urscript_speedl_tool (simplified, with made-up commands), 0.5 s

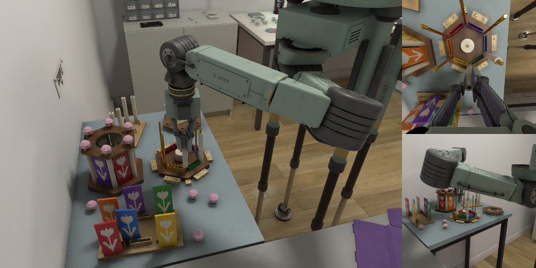R -49 489 639, -1 100 -1, 99 1 15, 11. Base. Camera 617, 0 59 81, 100 1 0

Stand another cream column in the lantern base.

speedl(in_tool([-0.002, 0.000, 0.007, -0.01, -0.02, 0.00]), a=5)
rq_move(254)
set_base([0.000, 0.000, 0.000])
